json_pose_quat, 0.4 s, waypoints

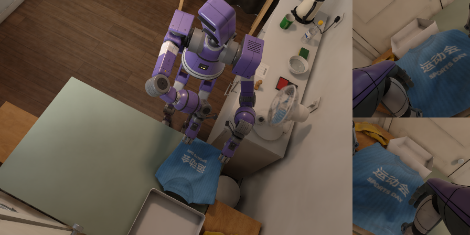R 420 61 920, 2 0 -100, 99 -15 2, 43, tips 16 21 124, 21 78 125, 4 79 125, -12 80 121. L 452 258 920, 2 0 -100, -99 16 -2, 49, tips 15 -14 124, 21 -79 125, 4 -79 125, -13 -80 122. Base. Camera 1031 -108 2426, -42 3 -91, -28 95 16
{"right": {"position": [0.420, 0.061, 0.920], "rotation": [0.005, 0.758, 0.652, 0.006], "gripper": 0.043, "thumb": [0.016, 0.021, 0.124], "index": [0.021, 0.078, 0.125], "middle": [0.004, 0.079, 0.125], "ring": [-0.012, 0.080, 0.121]}, "left": {"position": [0.452, 0.258, 0.920], "rotation": [0.006, -0.649, 0.761, -0.007], "gripper": 0.049, "thumb": [0.015, -0.014, 0.124], "index": [0.021, -0.079, 0.125], "middle": [0.004, -0.079, 0.125], "ring": [-0.013, -0.080, 0.122]}, "base": [0.000, 0.000, 0.000]}

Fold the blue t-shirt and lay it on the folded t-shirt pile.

{"right": {"position": [0.417, 0.063, 0.865], "rotation": [0.005, 0.761, 0.649, 0.006], "gripper": 0.050, "thumb": [0.015, 0.015, 0.124], "index": [0.021, 0.079, 0.125], "middle": [0.004, 0.080, 0.125], "ring": [-0.012, 0.081, 0.121]}, "left": {"position": [0.450, 0.258, 0.865], "rotation": [0.005, -0.648, 0.761, -0.007], "gripper": 0.050, "thumb": [0.015, -0.015, 0.124]}}
